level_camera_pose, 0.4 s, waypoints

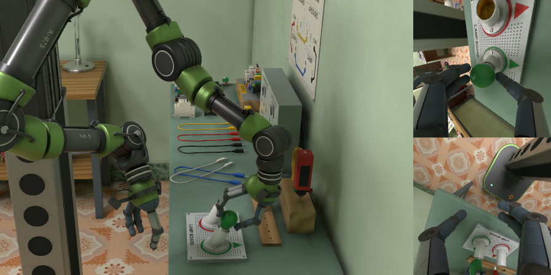R -137 791 1145, 0 100 0, -62 0 79, 56, tips 0 -37 145, 12 36 146, -12 36 147. L 71 807 1254, -67 74 1, 74 67 -11, 44, tips 0 32 145, 12 -28 147, -12 -29 146. Base. Camera 906, 1 42 91, 100 -1 0
R466698536500600500438500579056t500500500i500500500m500500500 L518702563433574501574567489044t500500500i500500500m500500500 B500500500

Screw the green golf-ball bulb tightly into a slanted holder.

R466698536500600500437500578056 L518702563444579474541553574046t500500499i500497500m500498500 B499500500
